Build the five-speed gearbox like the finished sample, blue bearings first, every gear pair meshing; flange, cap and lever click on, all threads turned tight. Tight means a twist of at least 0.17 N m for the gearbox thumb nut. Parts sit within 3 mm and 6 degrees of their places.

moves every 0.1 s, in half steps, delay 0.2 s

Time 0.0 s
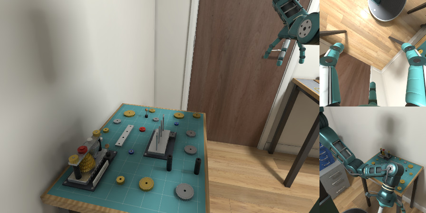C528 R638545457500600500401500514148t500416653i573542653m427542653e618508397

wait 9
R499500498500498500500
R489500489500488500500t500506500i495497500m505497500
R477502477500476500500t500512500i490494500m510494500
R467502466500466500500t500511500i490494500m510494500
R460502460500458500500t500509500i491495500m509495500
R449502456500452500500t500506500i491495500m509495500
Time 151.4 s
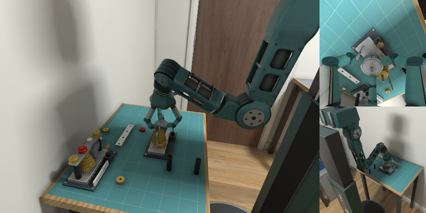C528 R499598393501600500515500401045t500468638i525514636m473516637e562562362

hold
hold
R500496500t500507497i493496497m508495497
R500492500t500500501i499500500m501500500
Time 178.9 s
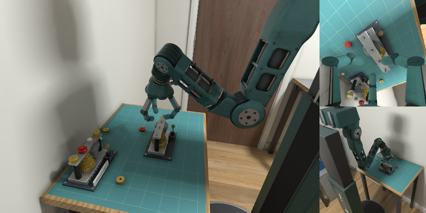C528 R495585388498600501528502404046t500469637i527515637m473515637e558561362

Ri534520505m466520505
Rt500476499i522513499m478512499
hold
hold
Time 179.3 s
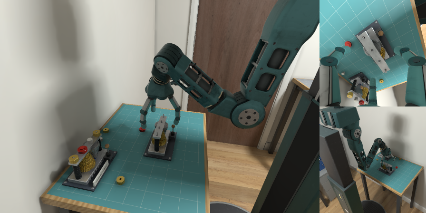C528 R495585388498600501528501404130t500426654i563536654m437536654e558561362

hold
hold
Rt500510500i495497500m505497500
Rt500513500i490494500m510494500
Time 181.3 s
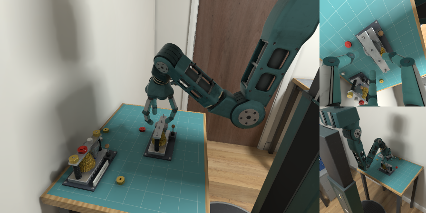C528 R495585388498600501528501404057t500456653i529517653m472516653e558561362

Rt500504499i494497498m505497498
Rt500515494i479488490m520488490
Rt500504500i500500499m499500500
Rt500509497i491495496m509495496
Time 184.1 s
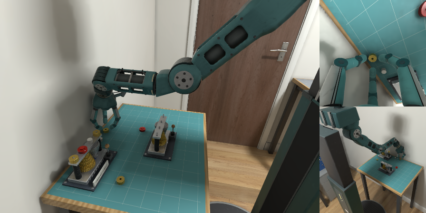C528 R440606405492600502532504405035t500474653i522513653m478513652e514540373

R500524500
R498520501
R498514501
R500510500
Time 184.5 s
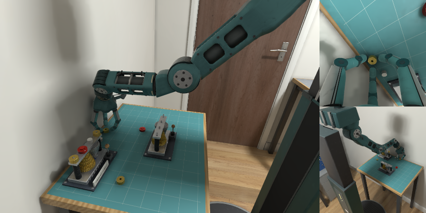C528 R440609406492600502532504405035t500474653i522513653m478513652e514539373

R500506500
hold
hold
Rt500503500i498499500m502499500
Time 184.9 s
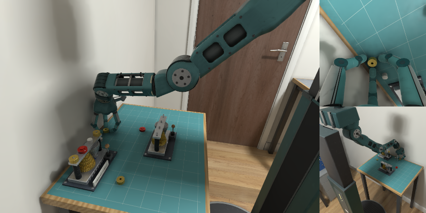C528 R440611406492600502532504405035t500474653i522513652m478513652e513538374

Rt500505500i496498500m504498500
Rt500505500
Rt500505500i496498500m504497500
Rt500505500i496498500m504497500
R500504500t500505500i496498500m504497500
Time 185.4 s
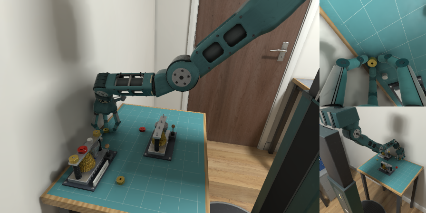C528 R440611406492600502532504405029t500478653i520512652m481511652e513538374

Rt500501500i496498500m501500500
Rt500499499i496498500
Ri496498500
Ri496498500
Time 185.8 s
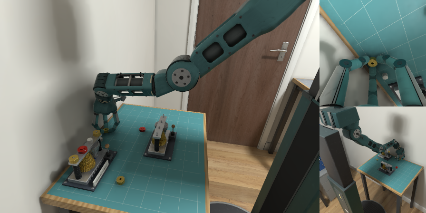C528 R440611406492600502532504405022t500482653i516509652m483510653e513538374

Rt500505498i496498498m506496497
Rt500510496i492495495m511493494
Rt500513495i488493493m515491492
hold
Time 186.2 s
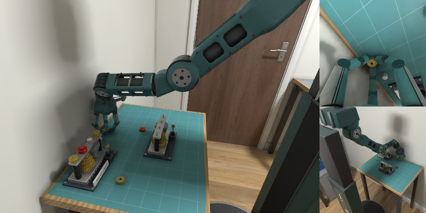C528 R440611406492600502532504405021t500480652i514508652m483510653e513538374

Rm513492493
hold
hold
R509480501500498500500
R522458500500494500500
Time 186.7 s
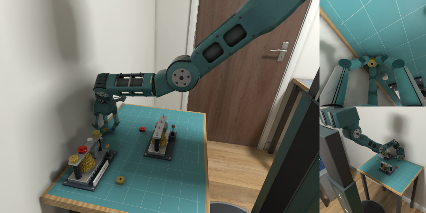C528 R440612406492600502532504405018t500482652i513508651m485509652e513538374

R547450498500490500500
R572452496499488498500
R590452498498486496500
R596450497498486496500
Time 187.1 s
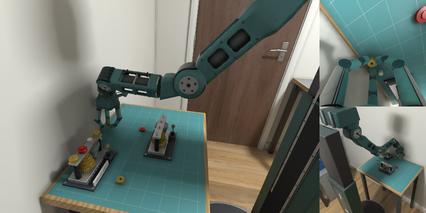C528 R445605406492600502536505407018t500482652i513508651m485509652e520545372

R598450496501484497500
R598450496501484497500
R598450496498484496500
R601452498498484496500
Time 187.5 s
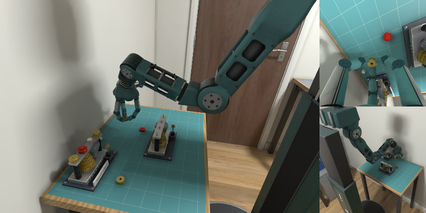C528 R462596405493600501544504410018t500482652i513508651m485509652e538555370

R602466497500484496500
R607482497500484496500
R590498498498486496500
R564508498498490496500
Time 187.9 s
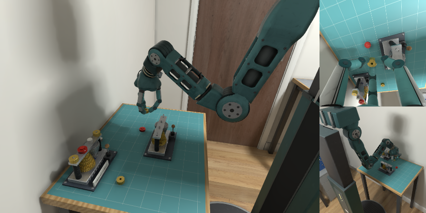C528 R486585404494600500556504417018t500482652i513508651m485509652e553560367

R534510499
R513506499499498498500
Rt500512494i490493494m512492494
R498500501
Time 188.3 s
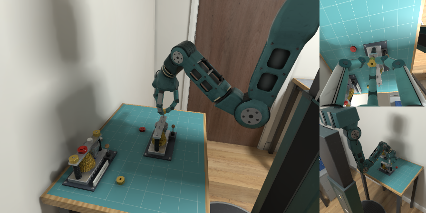C528 R501585403496600499562502422018t500482652i513508651m485509652e565562363

hold
hold
R502502499500500504500
R504506498499500509500
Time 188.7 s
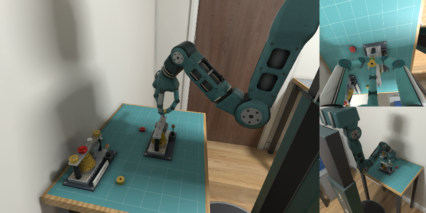C528 R501585403496600499562502422018t500482652i513508651m485509652e565562363

R504510500
R501510502i490493495
R500512500
R500512500
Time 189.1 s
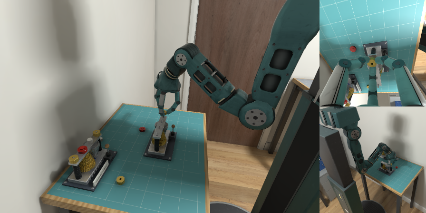C528 R502586403493600499562504422018t500482652i513508651m485509652e567562362

R500508500i490493494
R500504500
R500502500
hold
